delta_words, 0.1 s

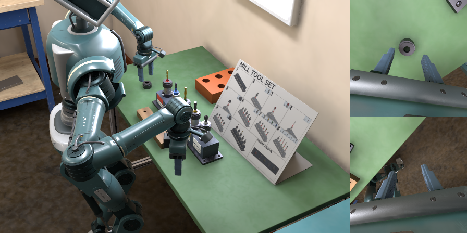R 11 978 1021, 0 100 0, -9 0 -100, 54. L -133 1130 1762, 0 100 0, -58 0 -81, 58. Base. Camera 2014, 0 61 79, 100 0 0

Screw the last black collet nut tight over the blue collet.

R left 1 down 6 near 5 tipaway 0 L right 0 tipaway 0 B500500500
